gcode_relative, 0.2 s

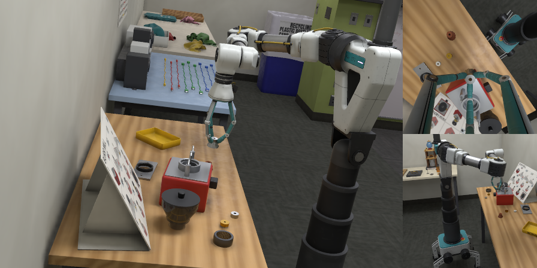R 423 -165 184, 0 0 -100, -20 98 0, 18, tips 0 -15 199, 14 8 200, -14 8 199. Base. Camera 923 1397 772, -26 -91 -33, -96 23 14

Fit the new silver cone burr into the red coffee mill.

G91 G1 X32.8 Y29.7 Z16.3 A0.0 B0.0 C0.0 S3.5
